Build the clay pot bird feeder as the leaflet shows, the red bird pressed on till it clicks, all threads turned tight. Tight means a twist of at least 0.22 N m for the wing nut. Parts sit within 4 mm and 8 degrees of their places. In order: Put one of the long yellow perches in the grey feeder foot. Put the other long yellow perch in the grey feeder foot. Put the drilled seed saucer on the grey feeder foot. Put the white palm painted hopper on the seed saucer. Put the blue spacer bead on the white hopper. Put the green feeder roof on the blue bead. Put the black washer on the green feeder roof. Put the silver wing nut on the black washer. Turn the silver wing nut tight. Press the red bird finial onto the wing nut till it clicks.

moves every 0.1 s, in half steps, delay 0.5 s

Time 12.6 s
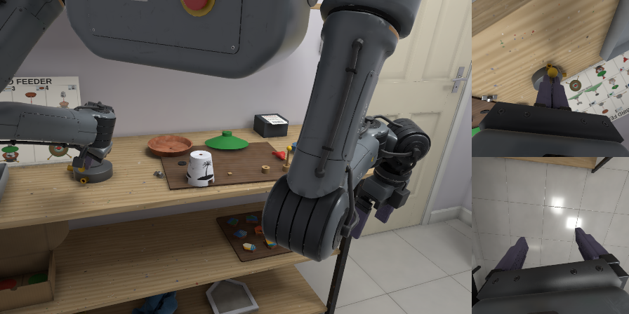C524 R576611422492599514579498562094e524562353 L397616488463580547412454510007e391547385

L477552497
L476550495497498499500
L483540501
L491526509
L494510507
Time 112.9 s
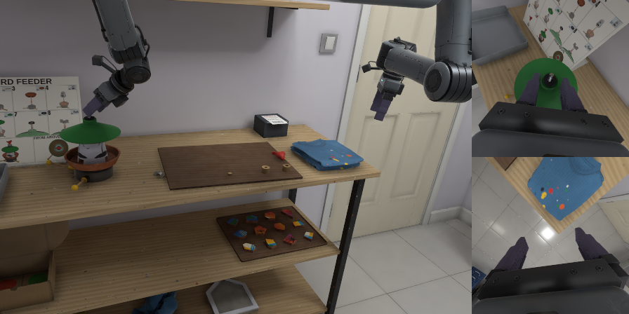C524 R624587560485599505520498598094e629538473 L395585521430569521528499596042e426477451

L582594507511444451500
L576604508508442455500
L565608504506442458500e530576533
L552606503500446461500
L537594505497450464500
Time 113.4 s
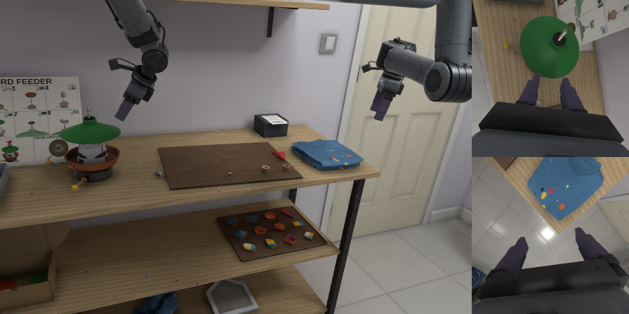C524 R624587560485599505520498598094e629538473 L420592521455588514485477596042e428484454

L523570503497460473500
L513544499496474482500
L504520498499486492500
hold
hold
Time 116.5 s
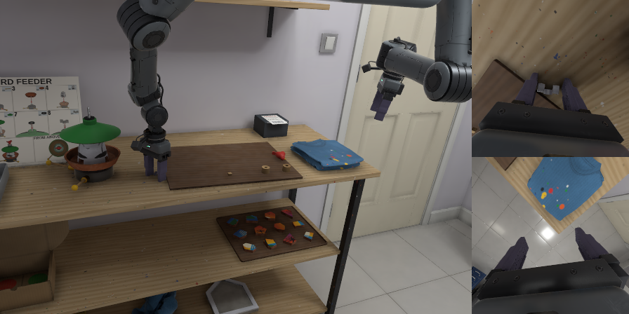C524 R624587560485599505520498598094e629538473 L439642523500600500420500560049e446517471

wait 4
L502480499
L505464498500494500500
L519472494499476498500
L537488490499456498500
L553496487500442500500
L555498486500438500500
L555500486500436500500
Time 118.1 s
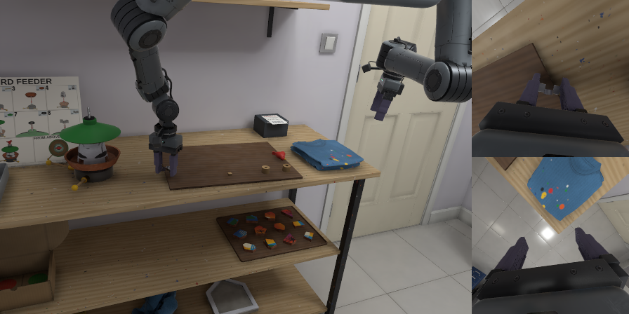C524 R624587560485599505520498598094e629538473 L450636520500600500403500523041e445517463

L512516497500486500500
L504518498500494500513
L500512500
hold
hold
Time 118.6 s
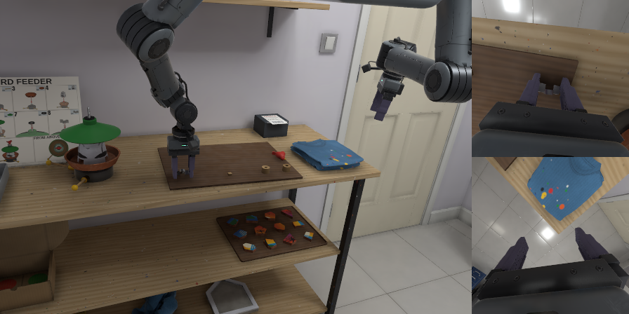C524 R624587560485599505520498598094e629538473 L463636517500600500405500469041e450521456

hold
hold
hold
hold
L501496502508500503500
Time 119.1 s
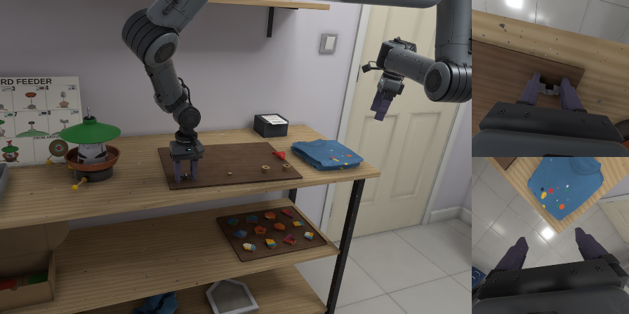C524 R624587560485599505520498598094e629538473 L465639516500600500407500463046e452523456

L499494503518500507500
L499492503527500512500
L498492505535500515500
L497492508541500514500
L496492506544500516500
L496492506543500518500
L498494505543500518500
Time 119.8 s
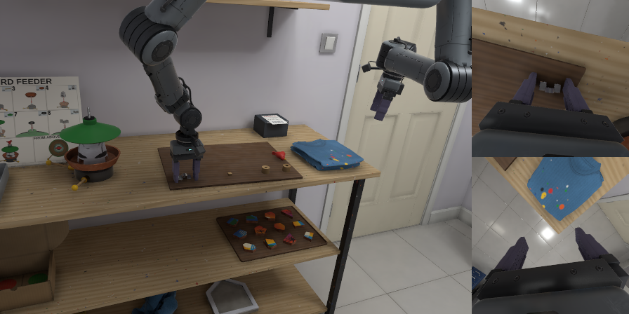C524 R624587560485599505520498598094e629538473 L465639517497600506407500463054e451521453

L498496505545500517500
L496496506545500517500
L498498505543500518500
L498498505543500518500
L499500503543500518500
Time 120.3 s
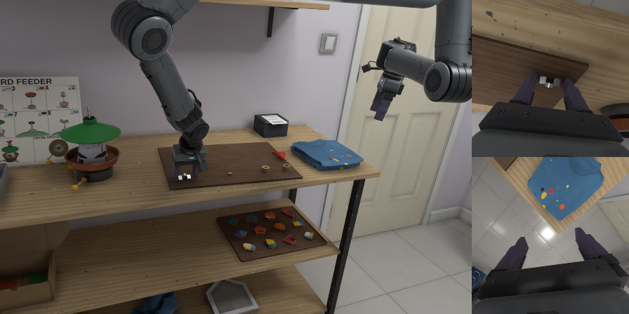C524 R624587560485599505520498598094e629538473 L464636519482588545407500463054e454519440

L499500503538500516500
L500502504529500511500
L498502505519500509460
L498502505509500505460
L499502503503500501460
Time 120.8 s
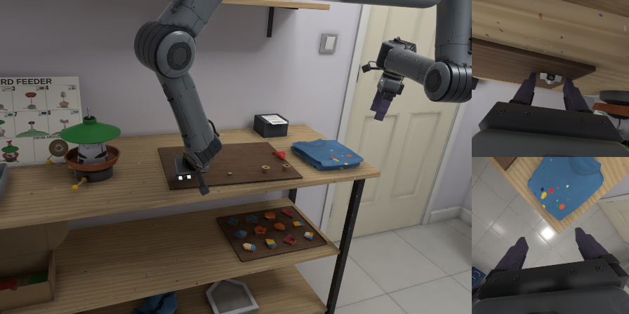C524 R624587560485599505520498598094e629538473 L463636520472563573407501463054e465526438

L497500499
L499500498500500500460
L500500500500500500490
L500500500500500500490
L500500500500500500490
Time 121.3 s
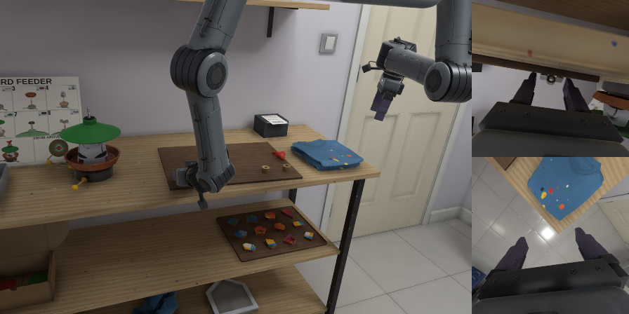C524 R624587560485599505520498598094e629538473 L463636521467541585407500464054e480535442

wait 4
L500480500e476488491
L498458501499500503500
L487432499493504514500
L476414500488510527500
L459406501477518547500
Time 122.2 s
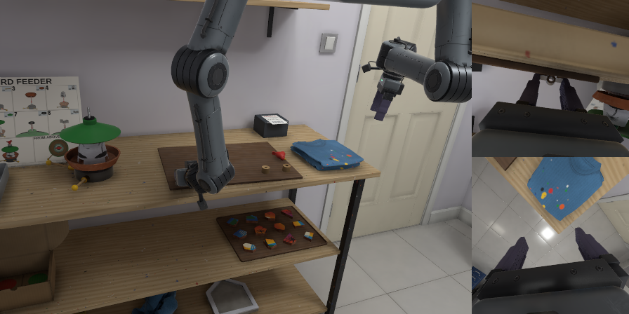C524 R624587560485599505520498598094e629538473 L463636521467540585407500464041e481536442

L446406502469524564500
L438412503464530571500
L434420503459532575500
L425424505458532578500e428428516
L423430504457532576500
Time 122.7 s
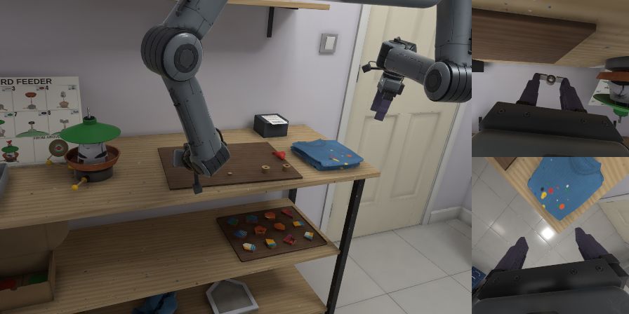C524 R624587560485599505520498598094e629538473 L459620521465542584406483469041e467527435

L416434502456532574500
L414440503454534573500
L414448503450534570500
L411456502450534570500
L411464502449534568500
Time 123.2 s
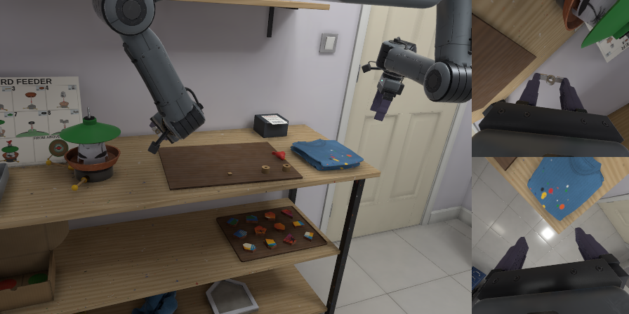C524 R624587560485599505520498598094e629538473 L439595521457546578444419517041e441502437

L411472502449536567500
L414482503446536566500
L418492501445536564500
L426502500447534558500
L436508500453530552500
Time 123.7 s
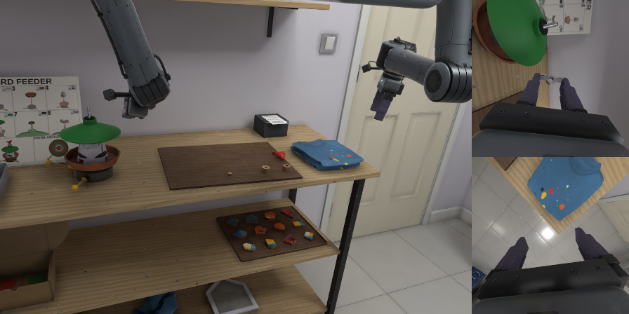C524 R624587560485599505520498598094e629538473 L417582522450548572508420560041e432486441

L454510501464522538500
L472508501476514524500
L487506499488508512500
L496502500
hold
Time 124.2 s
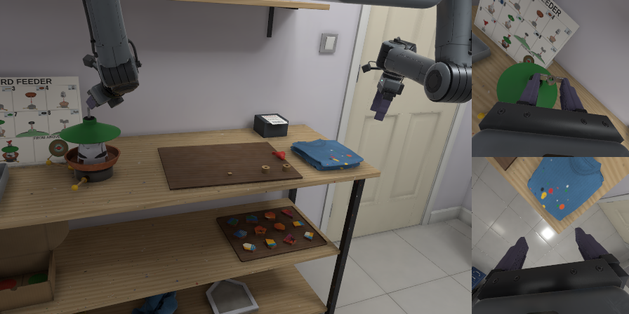C524 R624587560485599505520498598094e629538473 L395580522443551565564478574041e428477444

hold
hold
hold
hold
L503500501
hold
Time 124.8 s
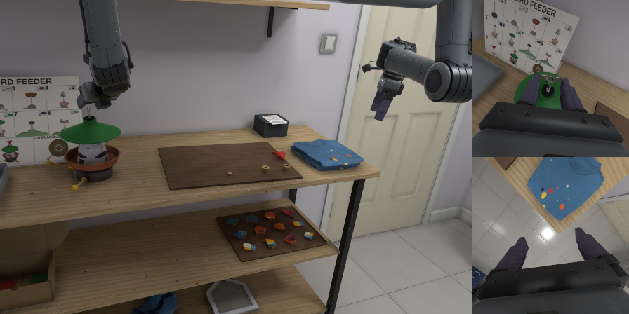C524 R624587560485599505520498598094e629538473 L389581523441551563573500568041e428478444

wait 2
L499508498
L499518498
L500522500
L500522500
L500526500
L500532500
